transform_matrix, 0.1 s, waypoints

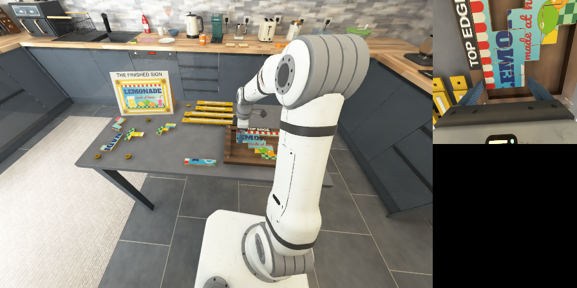R 536 120 43, 0 0 -100, -100 -7 0, 98. Base. Head 9 50. Camera 0 162 594, 63 10 -77, 15 -99 0
matrix: 0.067 -0.998 -0.001 0.536 -0.998 -0.067 -0.001 0.120 0.001 0.001 -1.000 0.043; gripper: 0.098
base: 0.000 0.000 0.000
head: 0.154 0.880

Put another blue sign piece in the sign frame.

matrix: 0.083 -0.997 -0.003 0.536 -0.997 -0.083 0.003 0.128 -0.003 0.003 -1.000 0.067; gripper: 0.075
